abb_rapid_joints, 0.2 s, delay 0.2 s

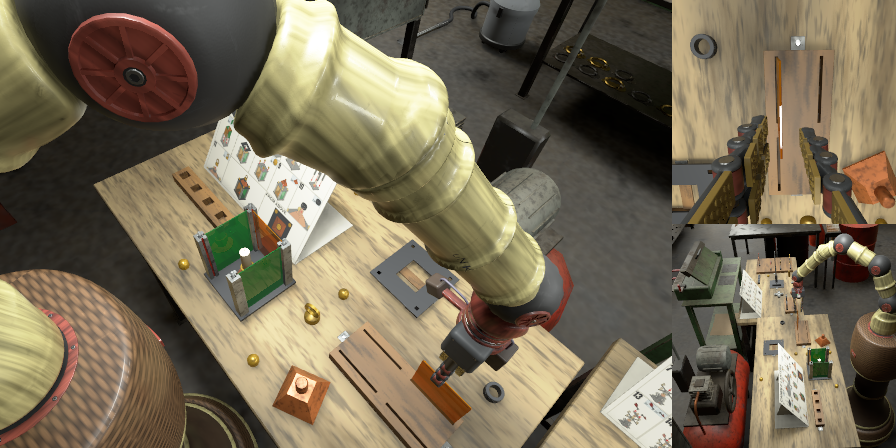R joints 48 27 33 79 1 41 51, 450 -459 201, 0 2 -100, -99 16 0, 28. Torso joints 363. Camera 139 -424 863, 51 34 -79, 61 -79 6
MoveAbsJ [47.9,27.3,33.1,78.7,1.0,41.5,50.6], vmax, fine, tool0;
g_MoveTo 28.0;
Set_torso [362.8];

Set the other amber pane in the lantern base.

MoveAbsJ [48.8,28.6,32.6,77.1,0.6,41.7,51.5], vmax, fine, tool0;
